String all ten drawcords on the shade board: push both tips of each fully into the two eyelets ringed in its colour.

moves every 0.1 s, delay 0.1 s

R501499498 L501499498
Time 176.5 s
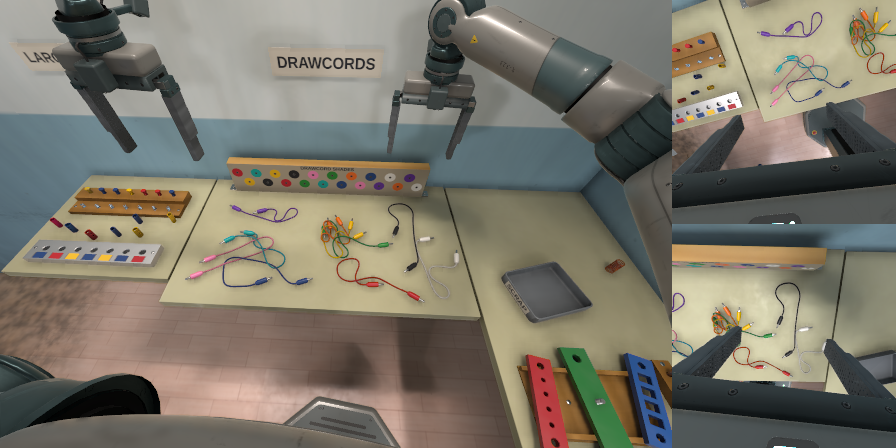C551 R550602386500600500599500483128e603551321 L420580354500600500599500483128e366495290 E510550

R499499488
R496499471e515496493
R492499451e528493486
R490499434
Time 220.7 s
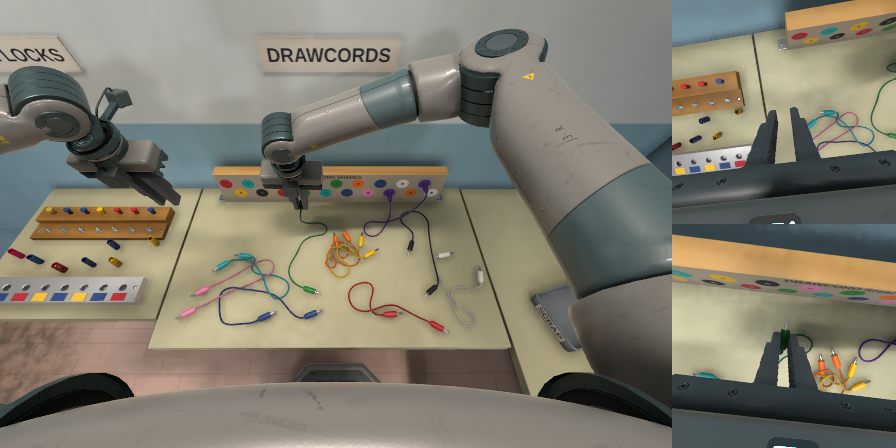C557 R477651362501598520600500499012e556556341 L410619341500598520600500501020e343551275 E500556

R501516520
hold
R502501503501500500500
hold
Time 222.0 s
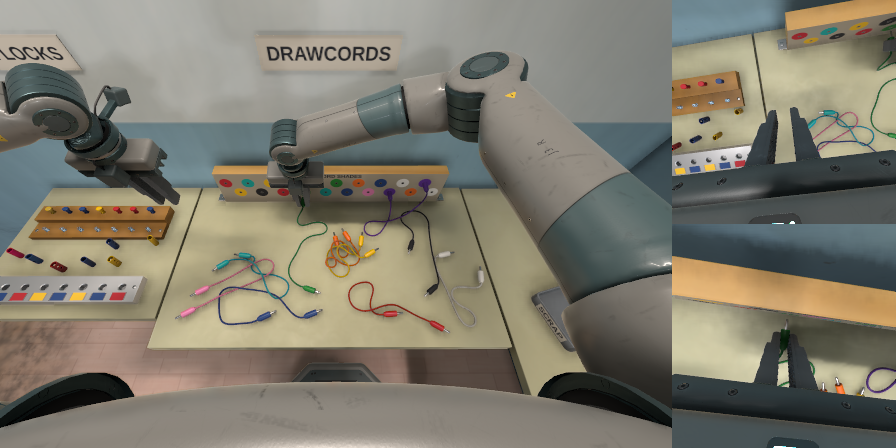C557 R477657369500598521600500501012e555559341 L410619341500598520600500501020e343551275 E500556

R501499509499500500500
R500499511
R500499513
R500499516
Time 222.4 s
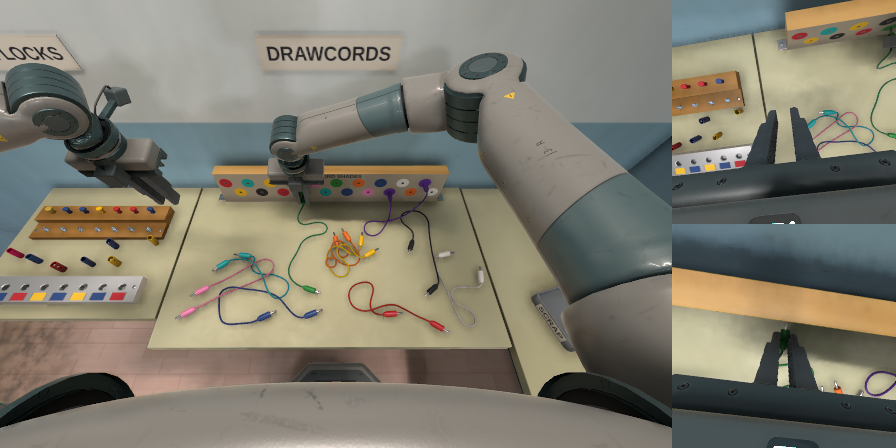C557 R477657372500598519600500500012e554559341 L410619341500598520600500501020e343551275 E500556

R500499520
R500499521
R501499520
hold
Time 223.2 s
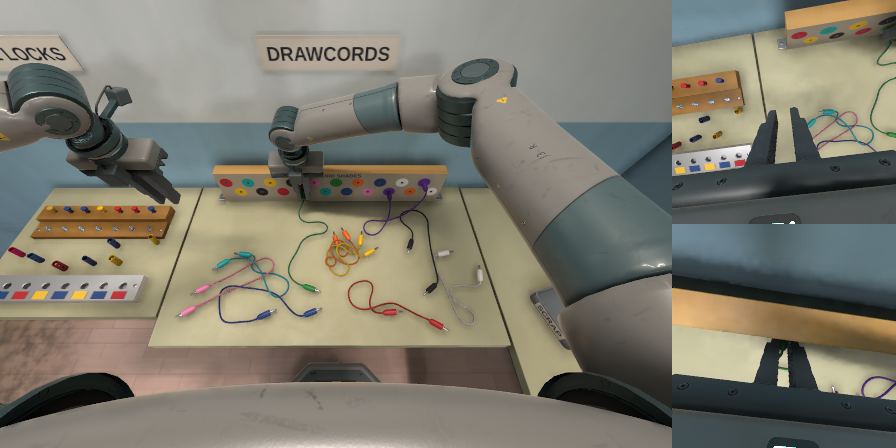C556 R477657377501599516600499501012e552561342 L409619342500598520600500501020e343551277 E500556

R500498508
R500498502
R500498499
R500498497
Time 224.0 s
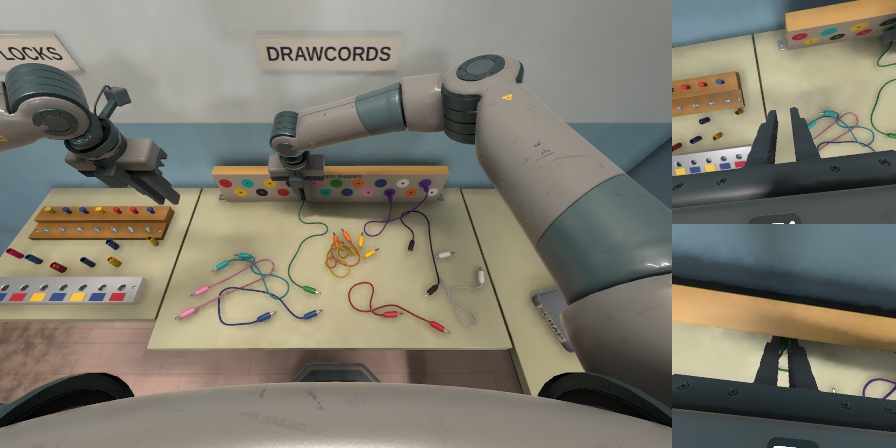C557 R477657375500598520600499501012e554559340 L410619341500598520600500501020e343551275 E500556

hold
R500497497500500501510
R500497497500500501508
hold
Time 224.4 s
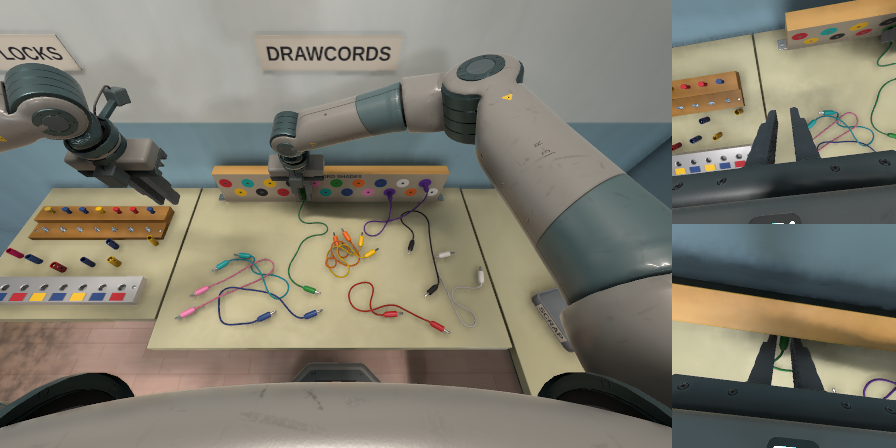C557 R477656374500598520600500501020e555559340 L410619341500598520600500501020e343551275 E500556

R501499499
R501498498
R501488490
R501477479500502500500
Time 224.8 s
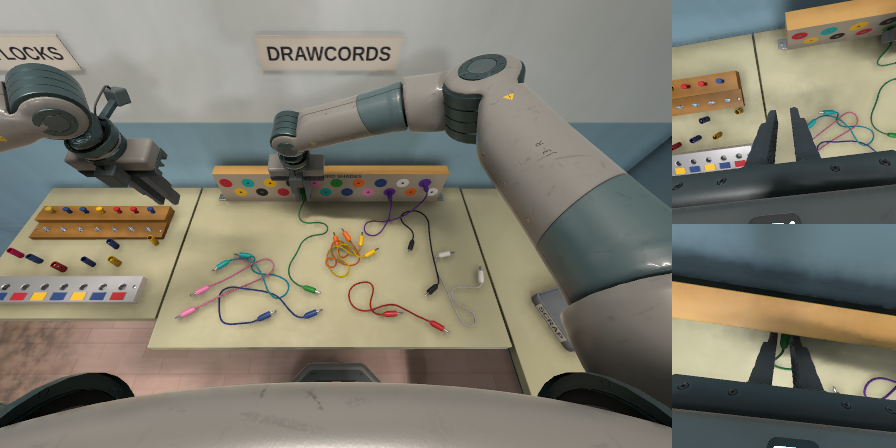C557 R477656374500598520600500501020e555559341 L410619341500598520600500501020e343551275 E500556

R502476465500513500500
R503483454500526499500
R504493447500538499500
R505497447500544499506
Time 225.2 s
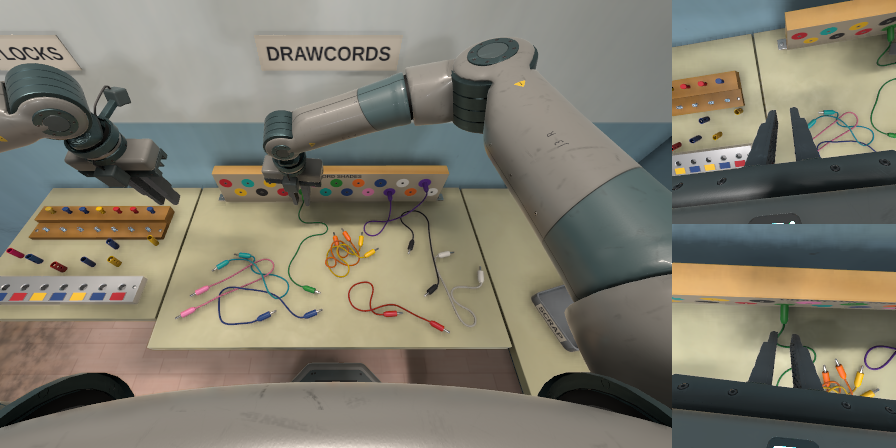C557 R478650361504598520598500478020e554554341 L410619341500598520600500501020e343551275 E500556

R507499447500547500500
R507499448500548500500
R508499447500548500500
R507499447500548500500
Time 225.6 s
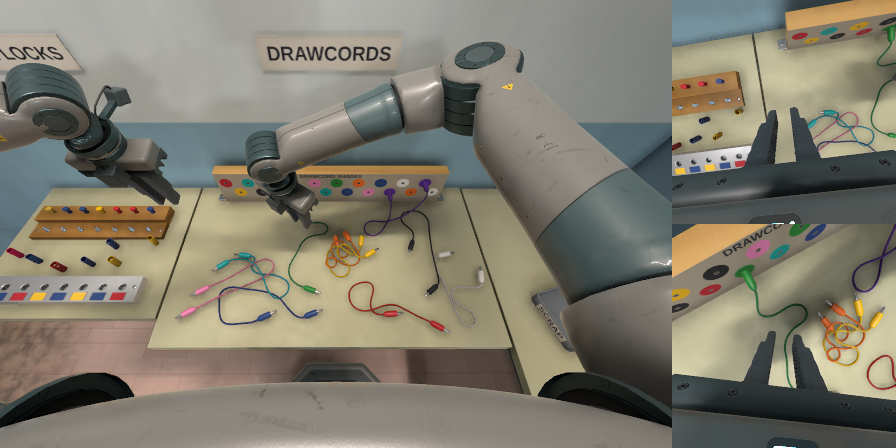C557 R480649342515598514568500427026e551556340 L410619341500598520600500501020e343551275 E500556

R507500447500548500500e489512498
R507501447499548500500e491512498
R507502448499548500500
R507504448499548500500
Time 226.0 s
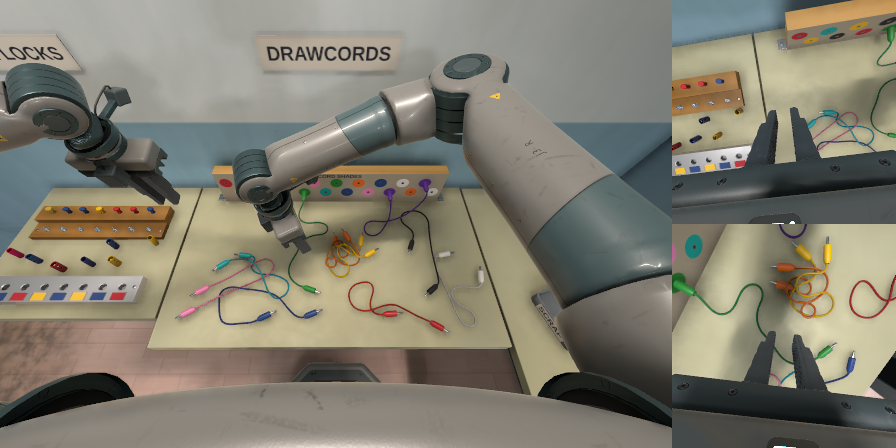C557 R482650327520598506527500404026e548560340 L410619341500598520600500501020e343551275 E500556

R507510450500548500500
R507516453500546500500
R506524463500535500500
R504527474500523500500
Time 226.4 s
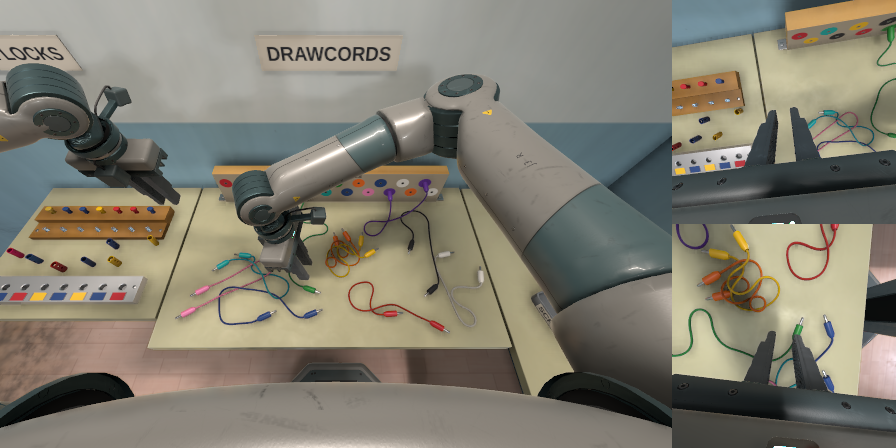C557 R484655312520598495476500403026e549568339 L410619341500598520600500501020e343551275 E500556

R502521486
R501512493
hold
hold
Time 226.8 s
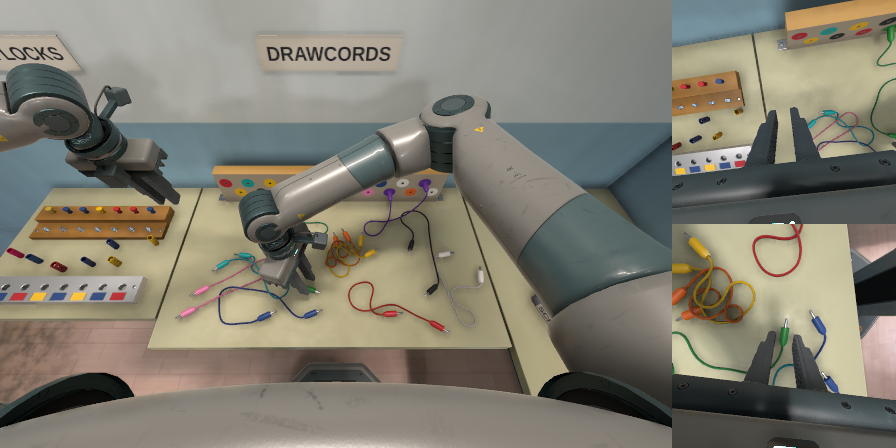C557 R484660308519598494467500406026e549573338 L410619341500598520600500501020e343551275 E500556

hold
R502509499499500500500
R502518499
R503520499
R502513500
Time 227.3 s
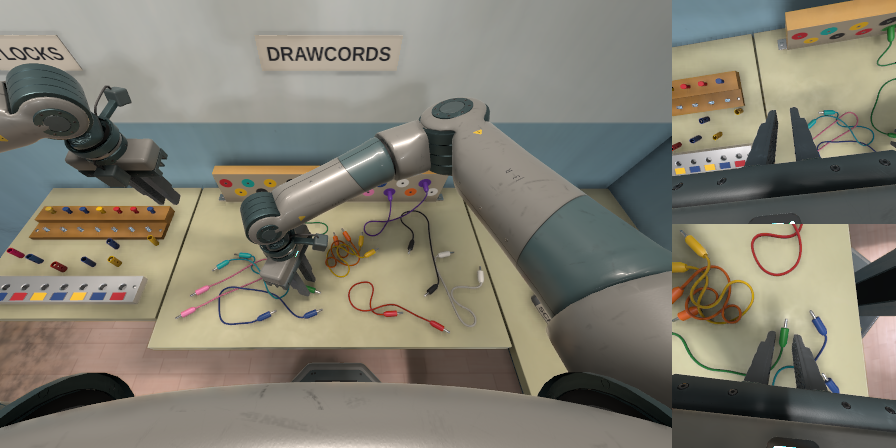C557 R484664308520598493467499406026e549576338 L410619341500598520600500501020e343551275 E500556

R501505499
R501501499501501500474
hold
hold
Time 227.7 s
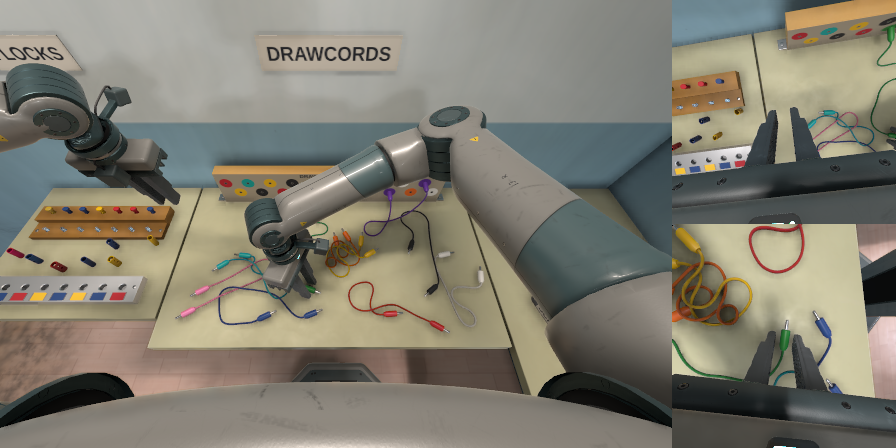C557 R484666308520598493467500406013e549577337 L410619341500598520600500501020e343551275 E500556

hold
R501497500500499500500
R501484501500494500500
R502470505500488500500
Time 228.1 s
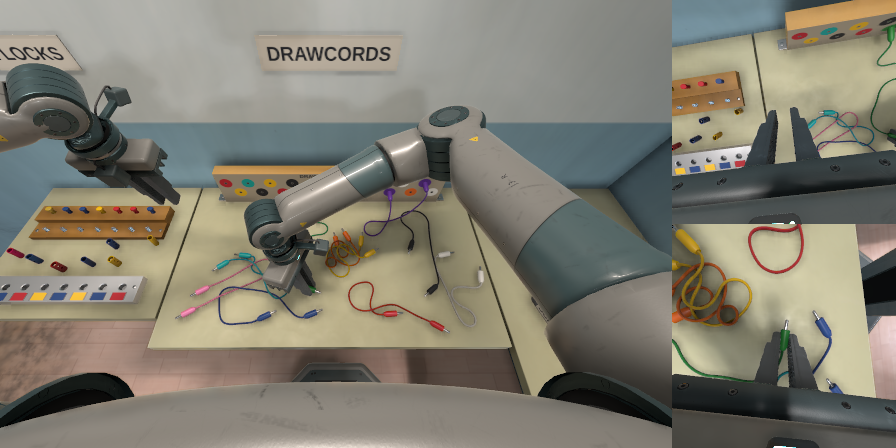C557 R485665309520598493468500405012e549576338 L410619341500598520600500501020e343551275 E500556

R505458512500476500500
R509456521500465500500
R513461531500457500500
R515469539500453500500
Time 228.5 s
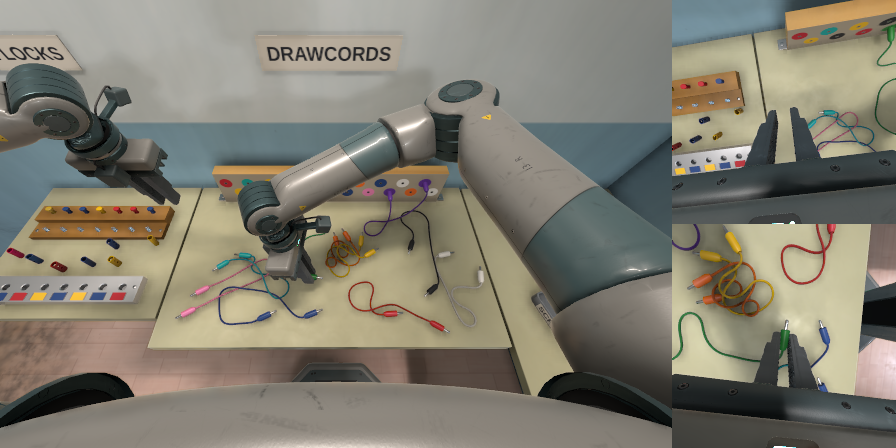C557 R487652315520598500501500400012e551564340 L410619341500598520600500501020e343551275 E500556

R516477545500452500500
R517483549500452500500
R518487550500452499500
R518488551500452499500
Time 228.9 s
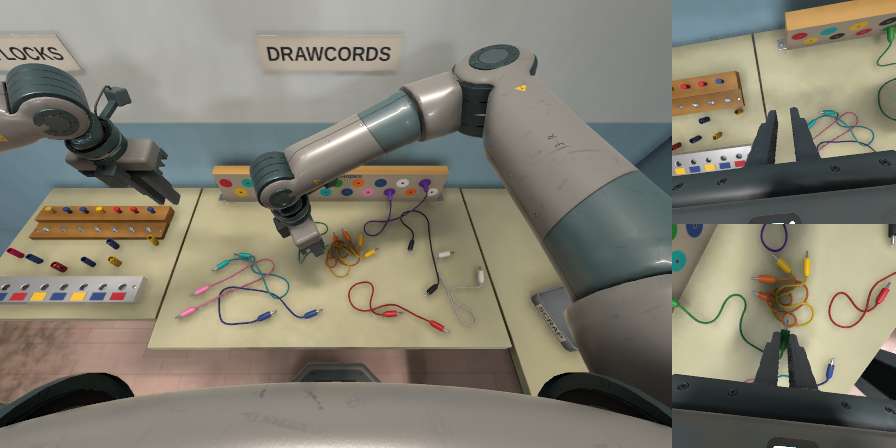C557 R491646330517598510553500415012e559555341 L410619341500598520600500501020e343551275 E500556

R518489550501452500500e534479500
R518489550501452500500e535480498 Le501502500
R517491550501452500500e535483497
R516494551500453500500e536487496
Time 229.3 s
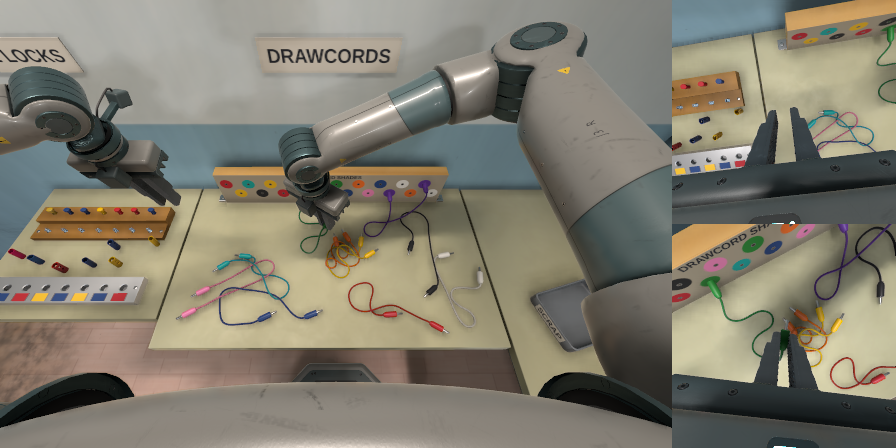C557 R497643347509598518589500455012e570548341 L410619341500598520600500501020e343552275 E500556

R514499552500457500500
R512506551500464500500
R508513544501476500500
R505514534
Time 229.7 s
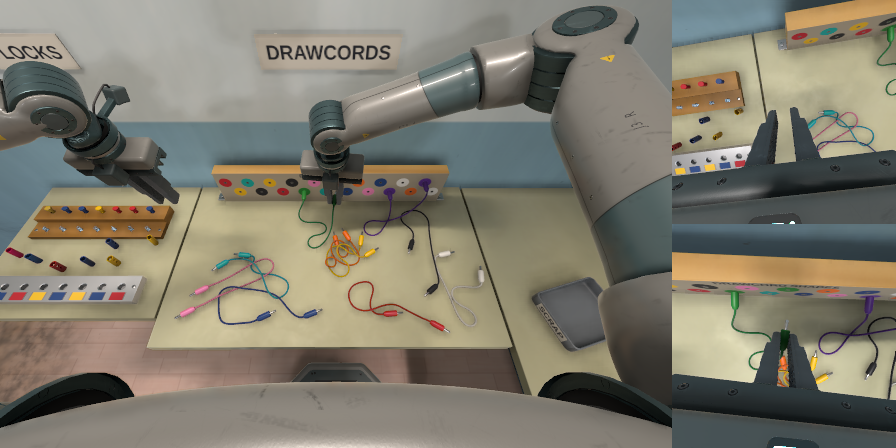C557 R500643364501598520600500496012e578546340 L409618341500598520600500501020e343551275 E500556

R502510521
R501505509
hold
hold
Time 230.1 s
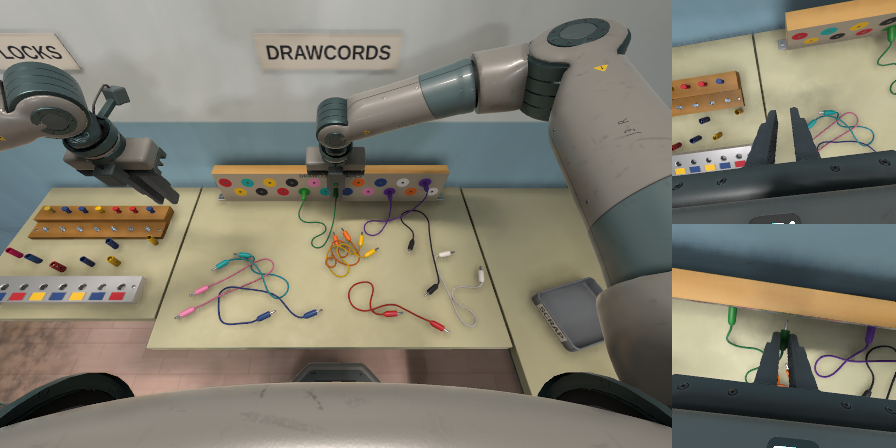C557 R501646369500598521600500500012e578549340 L409618341500598520600500501020e343551275 E500556

hold
hold
R501499503500499500500
R501499507
R501499510
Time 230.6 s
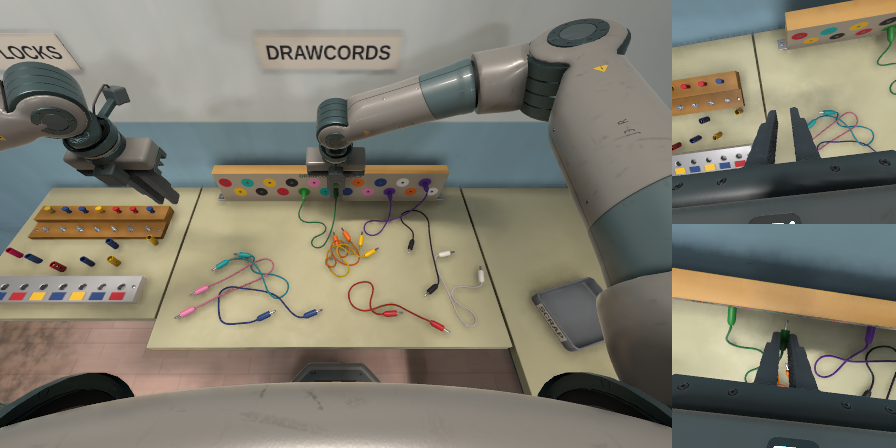C557 R501646370500598521600500501012e578549340 L409618341500598520600500501020e343551275 E500556

R501499511
R500499513
R500499516
R500499520
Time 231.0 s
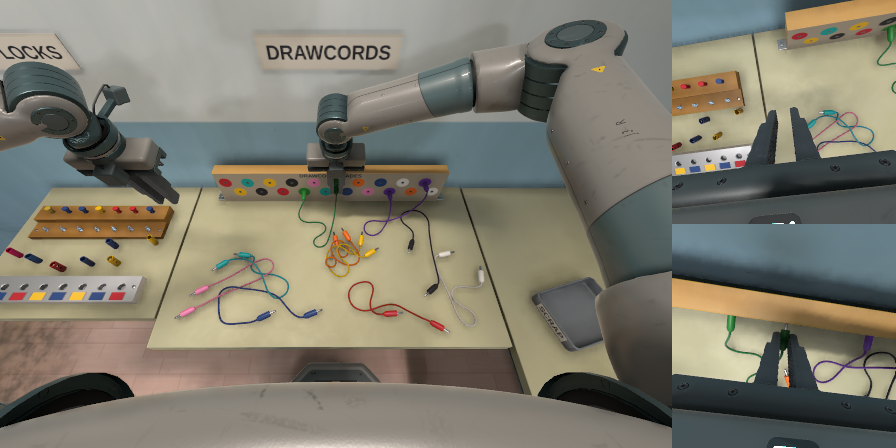C557 R501646374500598520600499501012e577549340 L409618341500598520600500501020e343551275 E500556

R500499520
R501499519
R501500517503500501500
hold
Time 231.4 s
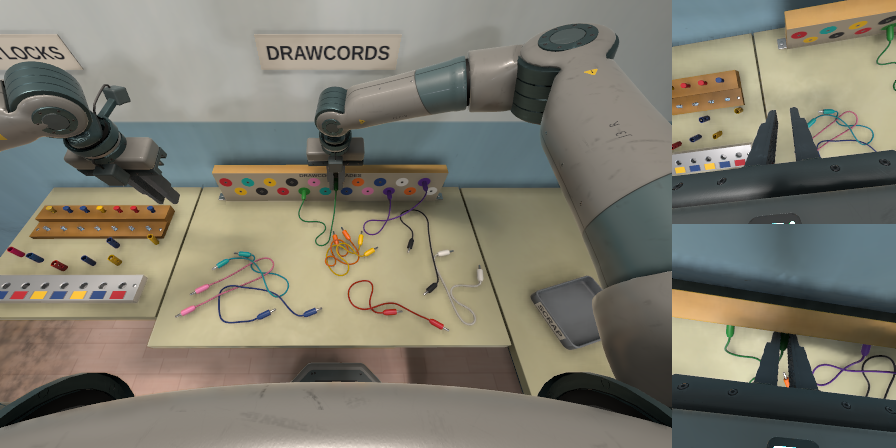C556 R501646377501598517600499501012e576551342 L409618342500598520600500501020e343552277 E500556

hold
hold
R500499508
R500499502
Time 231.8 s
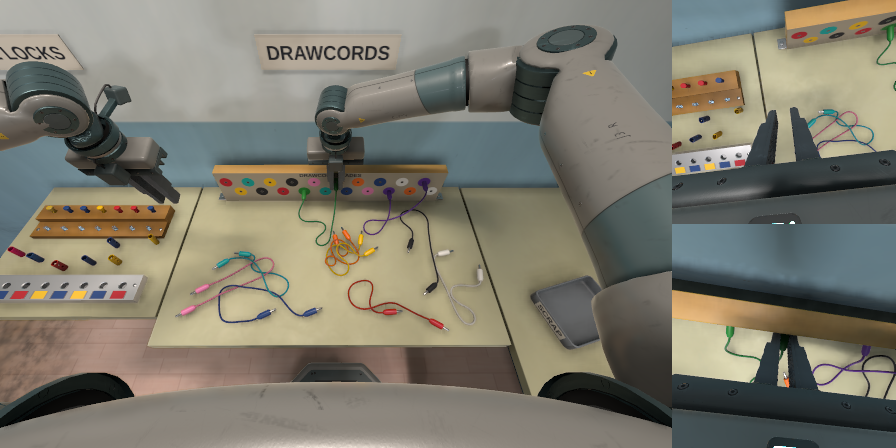C556 R501646377501599517600499501012e576551342 L409618343500598520600500501020e343552277 E500556

R500499499
R500498497
R500498496
R500498497
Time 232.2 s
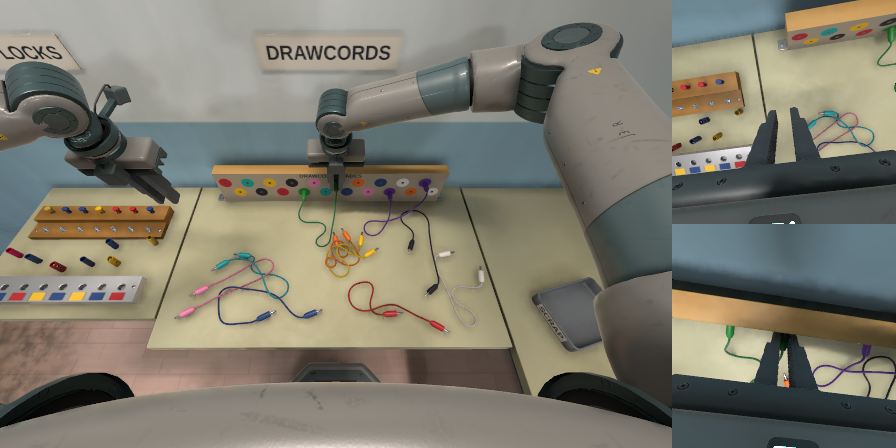C557 R501646375500598519600500501012e577550340 L409619342500598520600500501020e343551275 E500556

hold
hold
hold
hold
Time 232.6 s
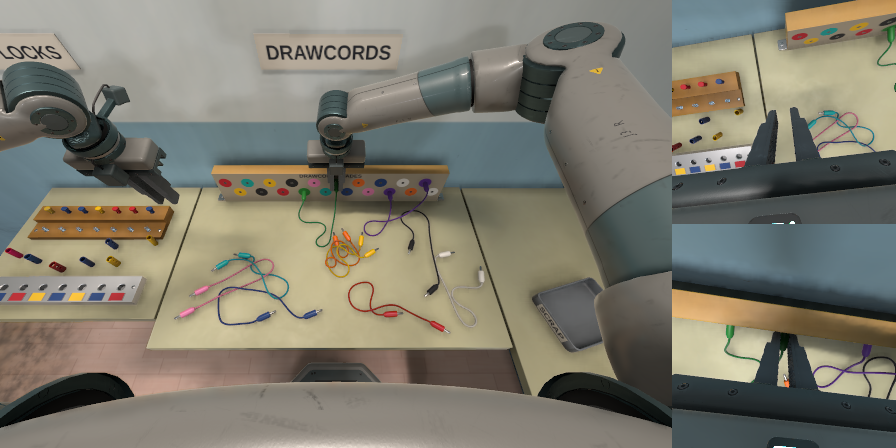C557 R501646375500598520600500501012e578550340 L409618341500598520600500501020e343551275 E500556

R500498497501500500510
R500498497500500500508
hold
hold
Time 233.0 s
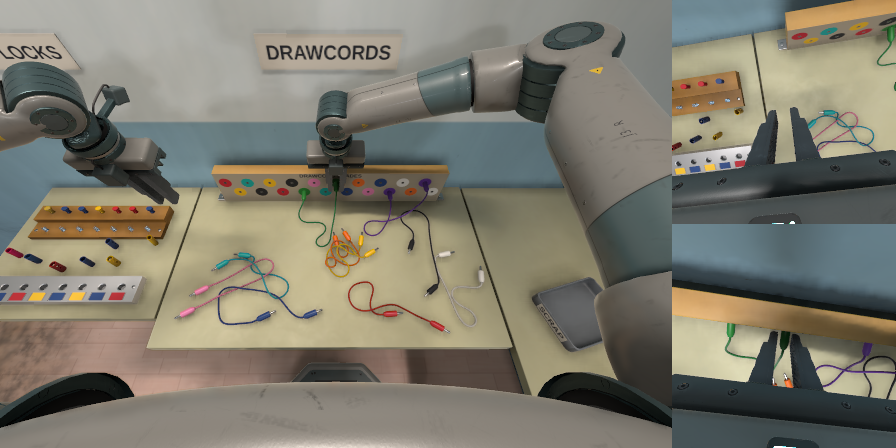C557 R501646375500598520600500501020e578550340 L409618341500598520600500501020e343551275 E500556

R501493494 L493499499
R501482486 L479499499
R504477471501506500500 L462499499
R510483454501518500500 L451498498501500500500
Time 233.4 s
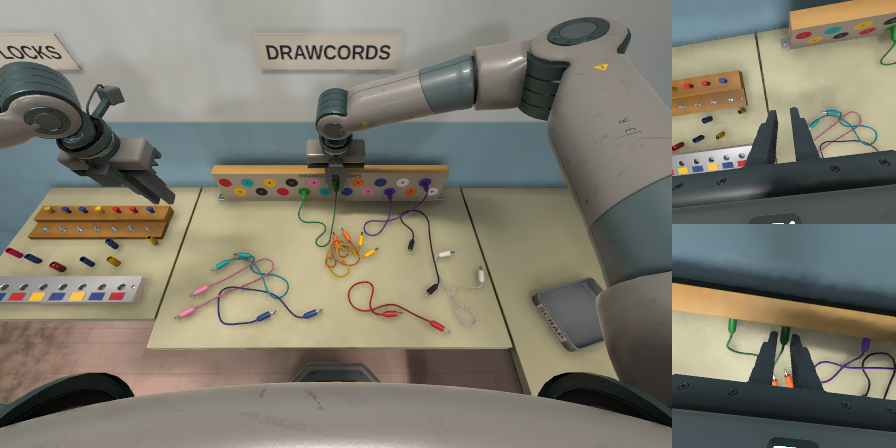C557 R501642371500598520600500500020e579547339 L404618341500598520600500501020e341551270 E500556

R520496442500530500500e510493498 L450498498
R530507439500539500500 L458498498
R538515441500543500506 L472499499
R542520444499545500500 L486499500
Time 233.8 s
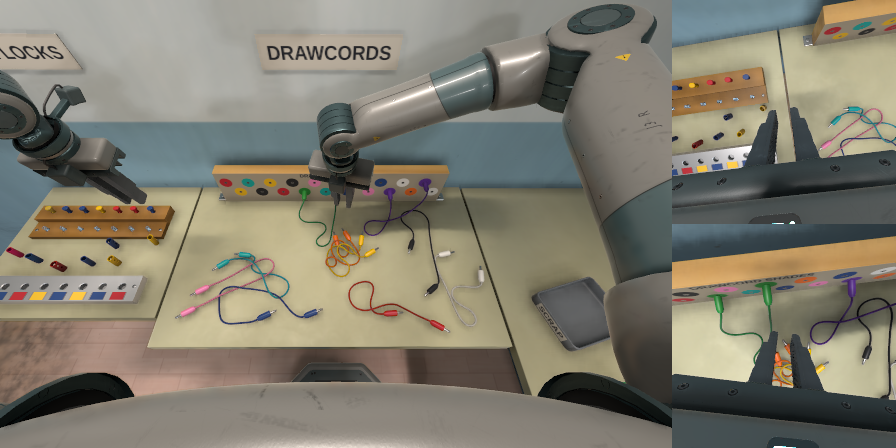C557 R509643353508598520593500463027e583546339 L389618341501598521600499500020e338552260 E500556

R541526447499545500500 L495499500
R538532452499544500500
R530536461500536500500
R520536474500524500500
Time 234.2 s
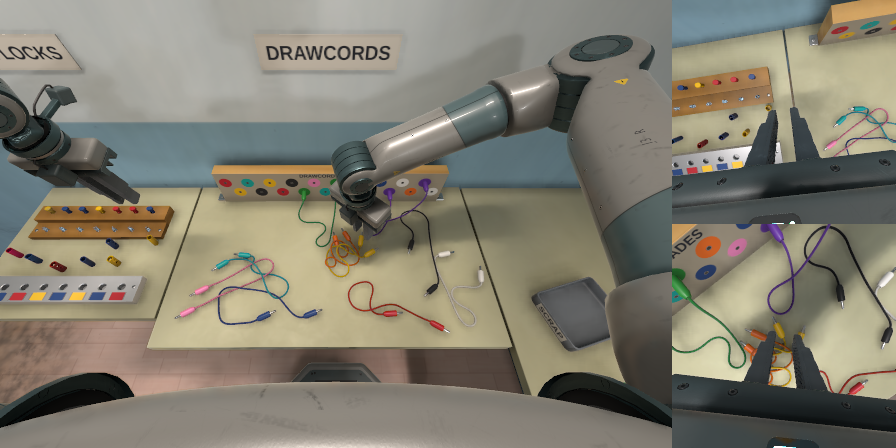C557 R522654336516598513561500421026e589556338 L388618341500598521600500501020e337552259 E500556

R511529485500512499500
R505517493
hold
hold
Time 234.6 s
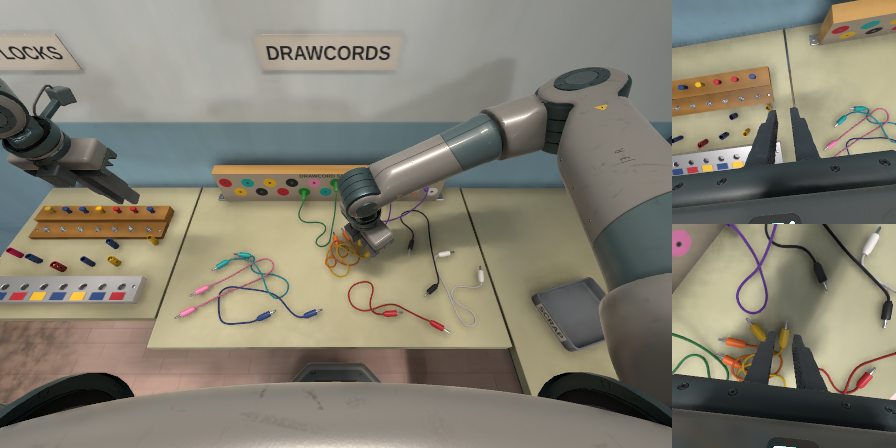C557 R524660334518598512556500417026e589562337 L388619341500598521600500501020e337552258 E500556

hold
R501509499500501501500
R502518499500502501500
R502520499
R501514499
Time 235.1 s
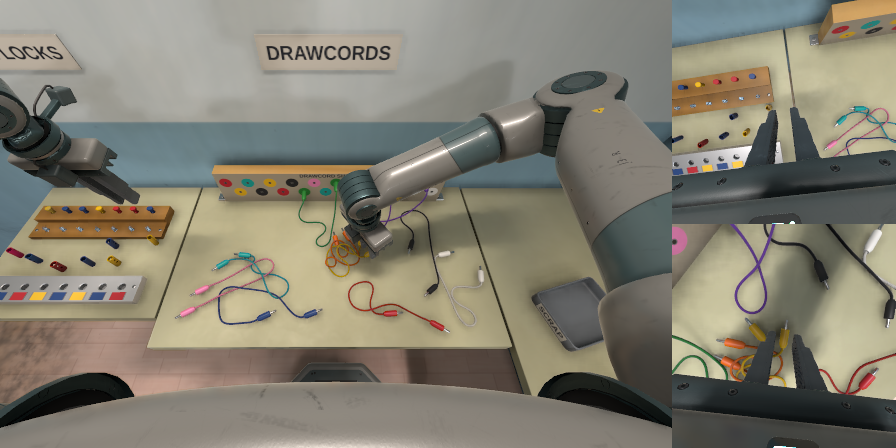C557 R524663334517598511555500416026e590565337 L388618341500598521600500501020e337552259 E500556

hold
R500502499500500500474
R501500499
hold
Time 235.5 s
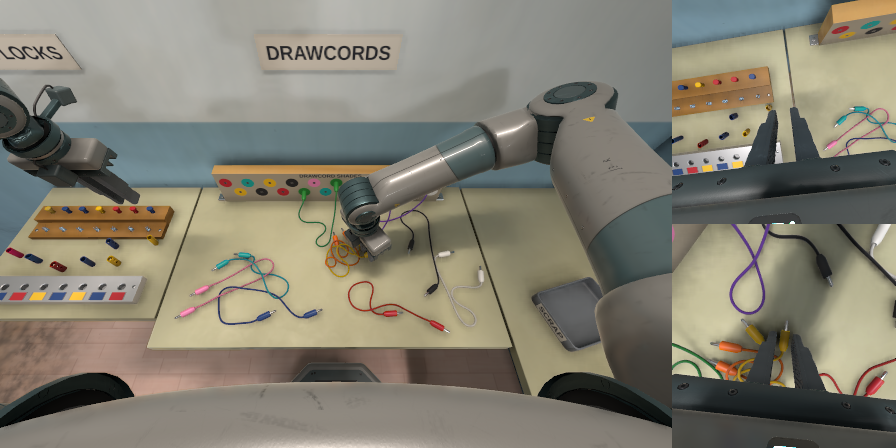C557 R524666334518598511554500416013e589566337 L388618341500598521600500501020e337552259 E500556

hold
R501497499
R500482499500499500500e500485502
R498464499500498500500e501473503
R493444498500495500500e498457505
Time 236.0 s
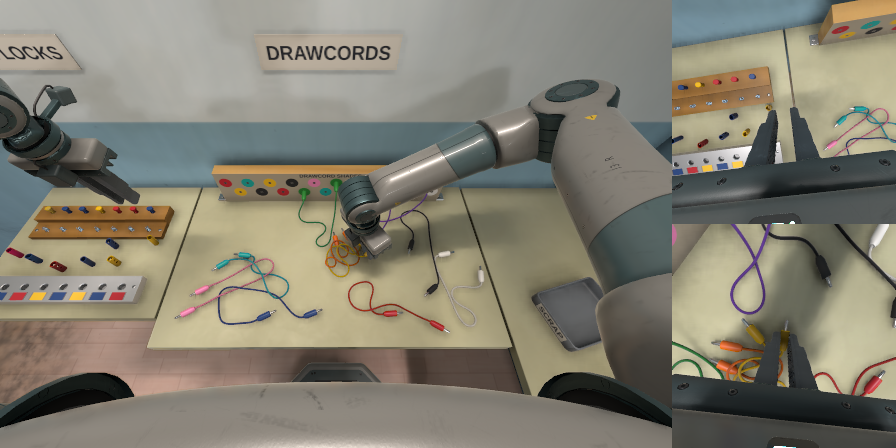C557 R523662334517598511555500416012e589563337 L388619341500598521600500501020e337552258 E500556

R488432497500493500500 Le500500502
R481425496500491500500
R476423495500491499500
R472425494500490499500
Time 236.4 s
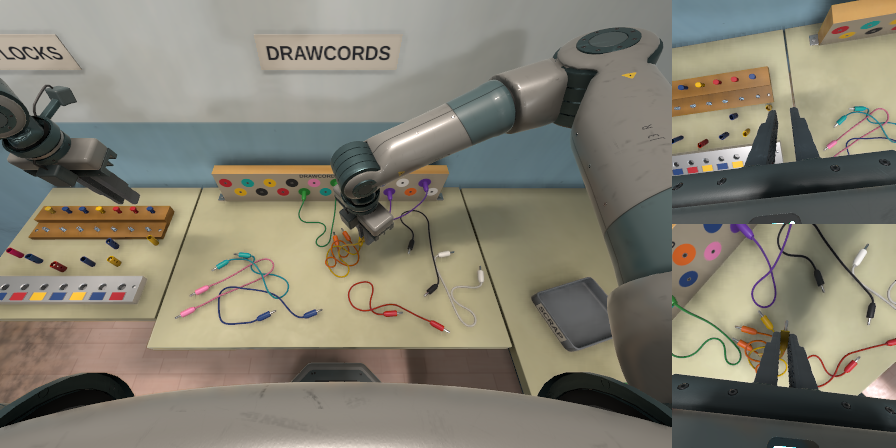C557 R518639333516598513562500422012e587546338 L388619341500598521600500501020e337552259 E500556

R469426494500490500500
R469426494500490500500
R471425494499490500500
R474424494499491500500
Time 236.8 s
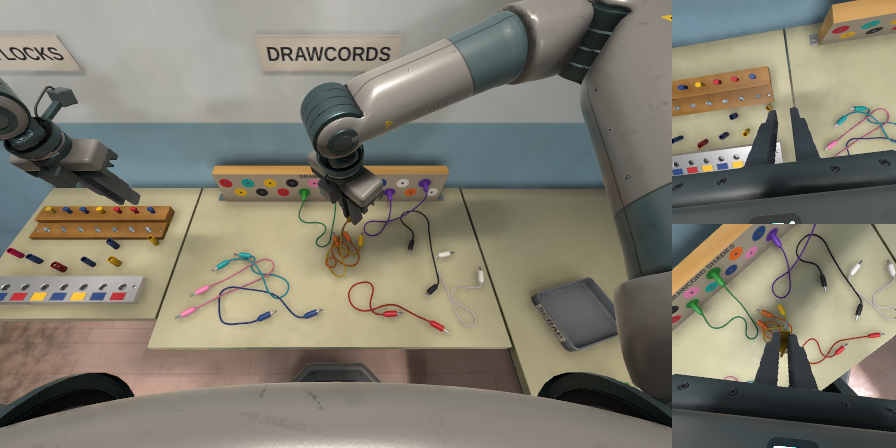C557 R507612331515598515572500430012e579530338 L388619341500598521600500501020e338552259 E500556

R477423495500491500500e484450489
R481422495500491500500
R485421496500490500500
R490420497500490500500
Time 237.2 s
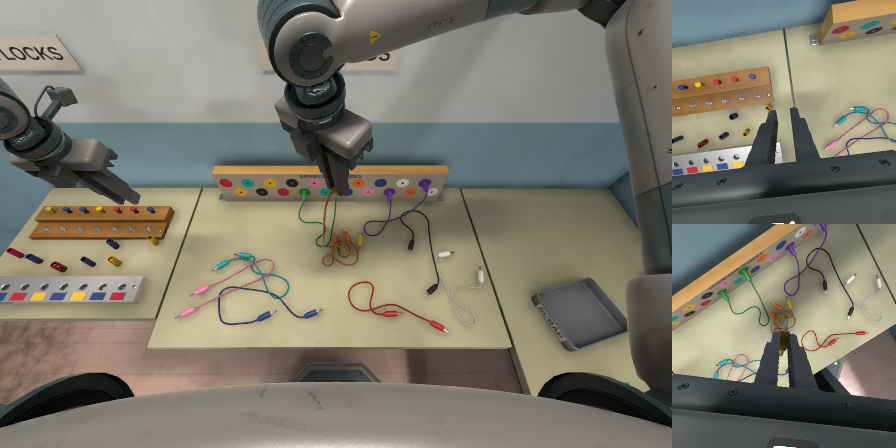C557 R500589330513598516578500437012e575514334 L388619341500598521600500501020e338552259 E500556

R494420498500490500500
R497420497500490500500e501460481
R498421494500490500500e500461480
R494428483500490500500e495454474
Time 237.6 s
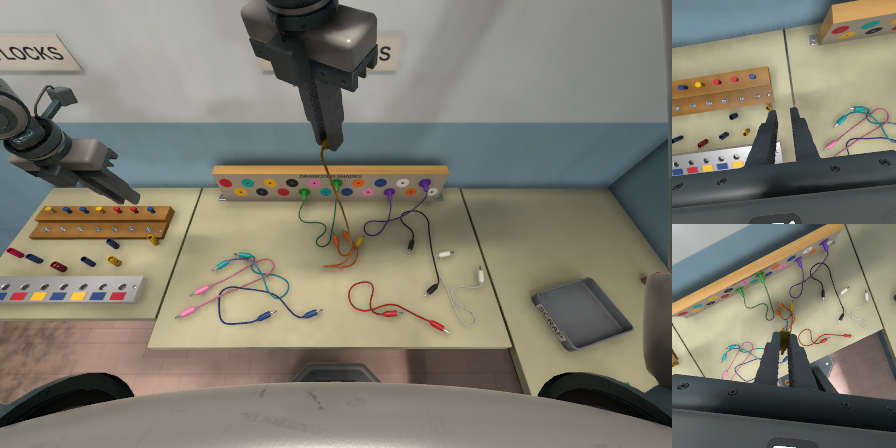C557 R498563329511598517585500447012e575500327 L388619341500598521600500501020e338552259 E500556

R488443473500491500500e489454472
R479481471501491500500e478471484
R470519478500491500500e469497501
R465550495500490500500e464522518
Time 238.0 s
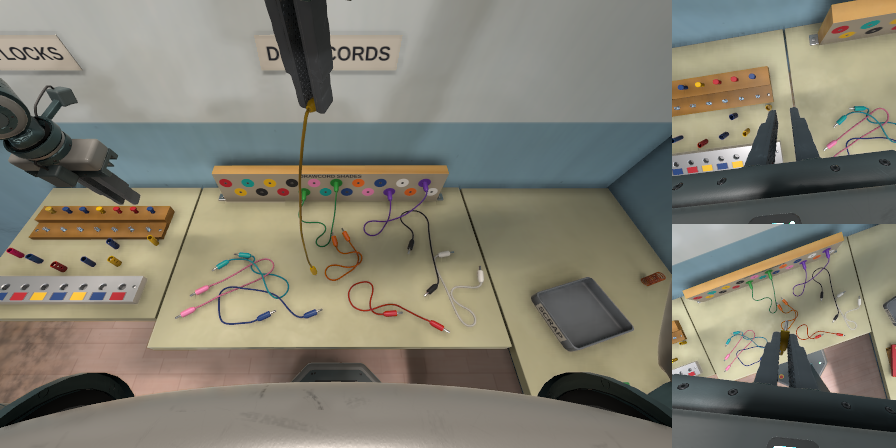C557 R492552322509598519590500456012e570489322 L388619342500598521600500501020e337552259 E500556

R464563512499490500500e464536524
R465566525500490501500
R467565530500490501500
R468564532501490501500
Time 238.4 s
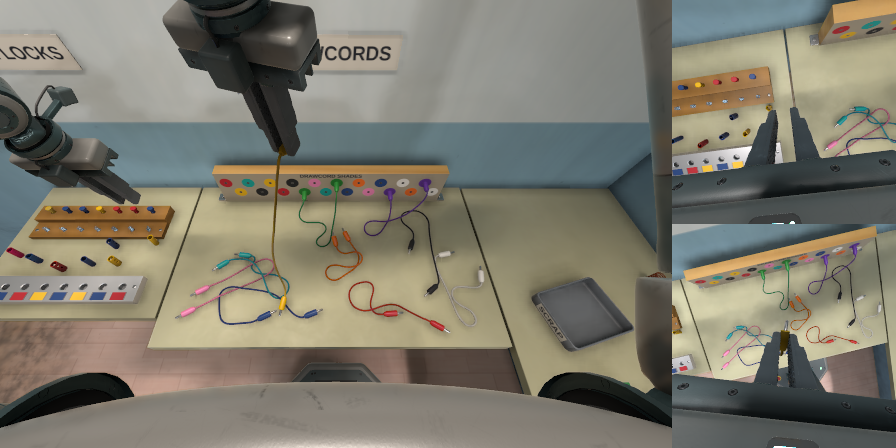C557 R480573327508598519594499466012e559501329 L388619341500598521600500501020e338552259 E500556

R469563532501490501500
R469564534501490501500e474556520
R470565535501490501500
R472567535501490501500
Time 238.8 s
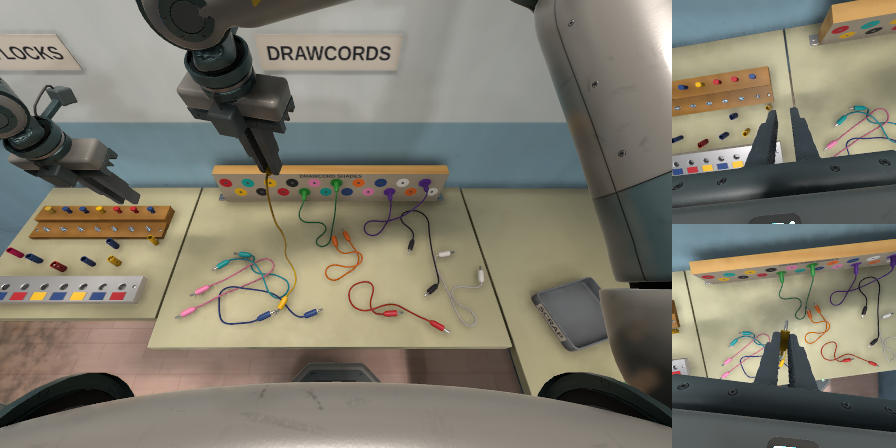C557 R468597340505598519598499479012e550518336 L388619341500598521600500501020e338552259 E500556

R474567534501490501500
R476568533501490501500
R478569532501490501500
R480570532501490501500
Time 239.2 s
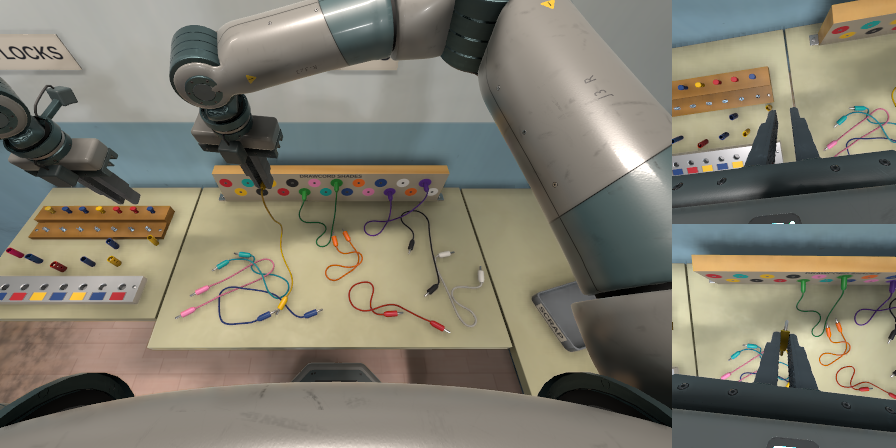C557 R461617349503598520599499488012e543535338 L388619341500598521600500501020e338552259 E500556

R481569533501491501500
R485564537502492501500
R489556540502493501500
R495543538
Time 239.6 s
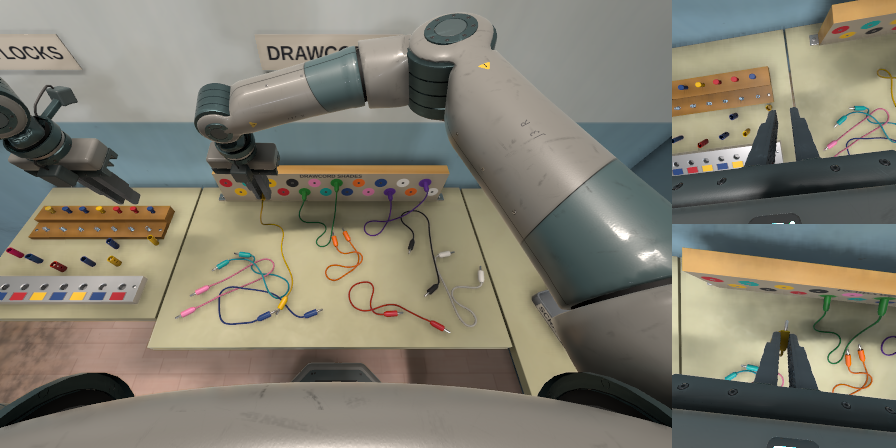C557 R455639361501598520600499498012e537550338 L388619341500598521600500501020e338552259 E500556

R498530532
R501516521501499501500
R502507511
hold
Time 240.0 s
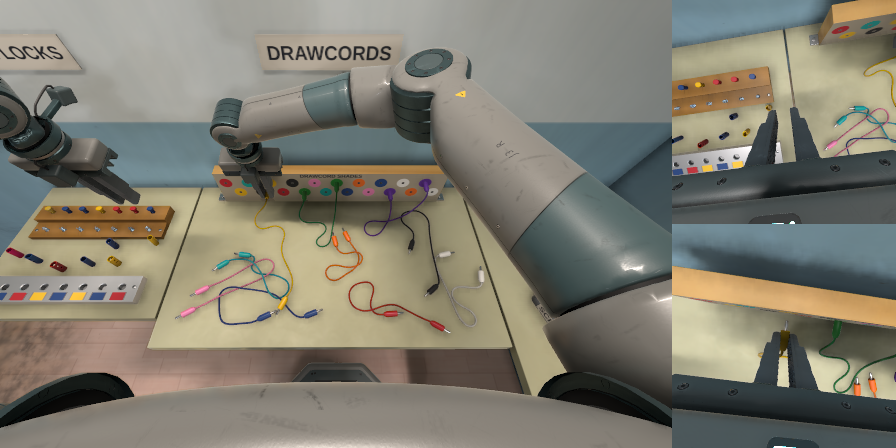C557 R454647369500598521600500501012e535557337 L388619341500598521600500501020e338552258 E500556

hold
hold
hold
R501499502
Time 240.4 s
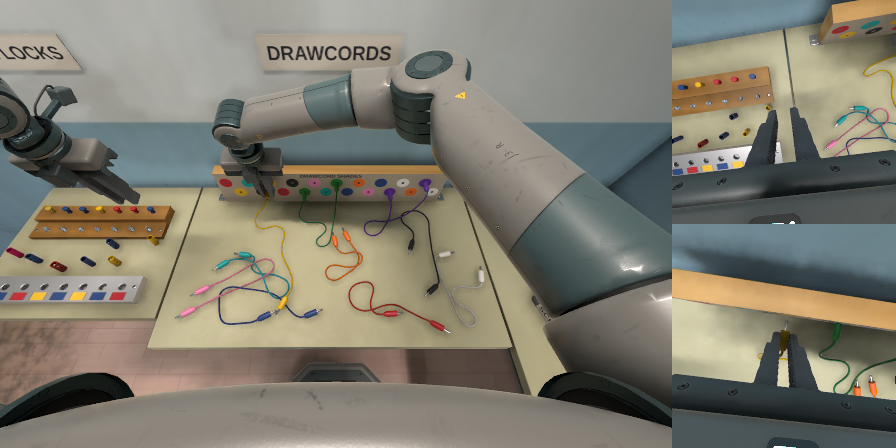C557 R454647370500598521600500501012e535557338 L388619341500598521600500501020e338552259 E500556

R500498506
R500498509499500500500
R500498511
R501499513500500500500
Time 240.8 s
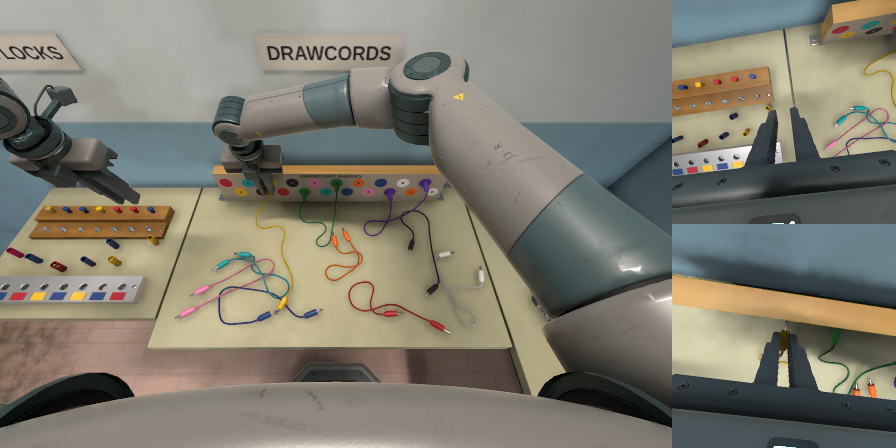C557 R454647372500598520600500500012e534557337 L388619341500598521600500501020e338552259 E500556

R501499516
R501499520
R501499521
R501499520
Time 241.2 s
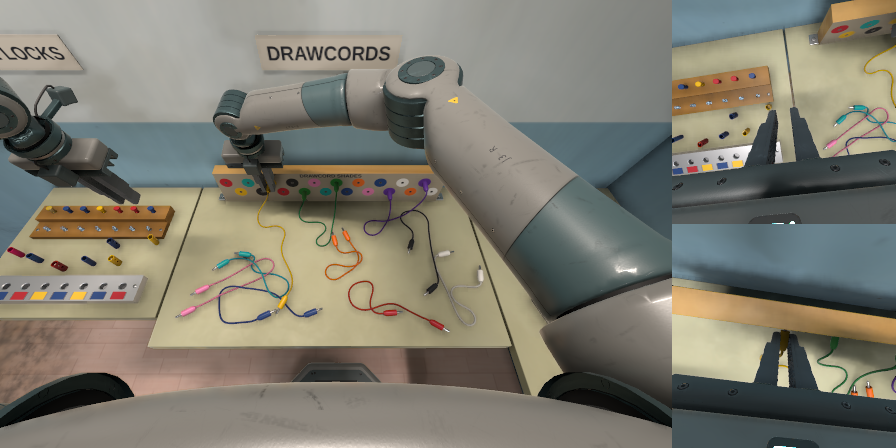C556 R454647376501598517600499500012e531559338 L388618342500598521600500501020e337552260 E500556

hold
hold
hold
hold
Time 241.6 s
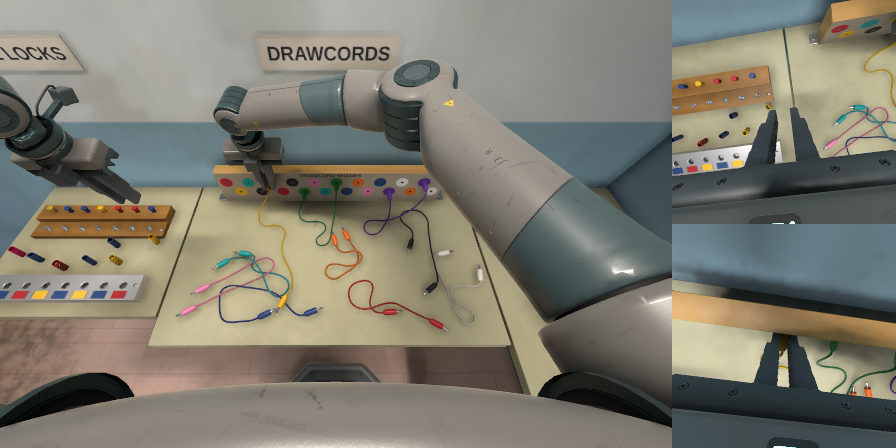C556 R454647377501599517600499500012e530559338 L388619343500598521600500501020e338552261 E500556

hold
R500499508
R500499502
R500498499
R500498497
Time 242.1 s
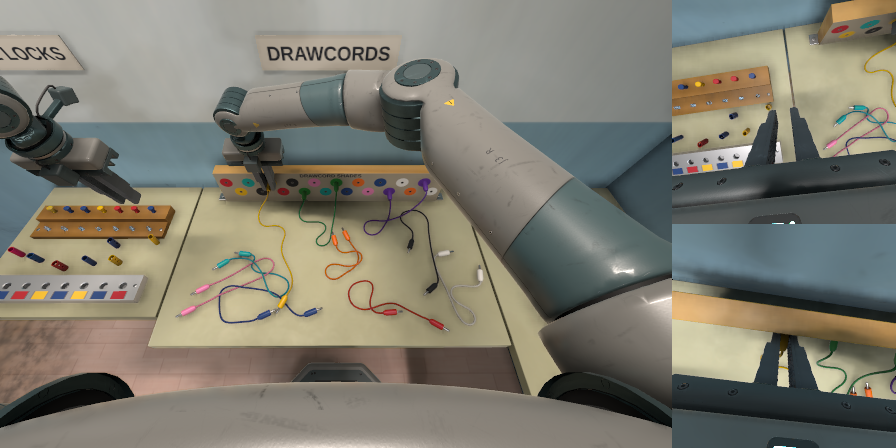C557 R454647376501598519600499500012e532558338 L388619342500598521600500501020e338552260 E500556

R500498496
hold
hold
hold
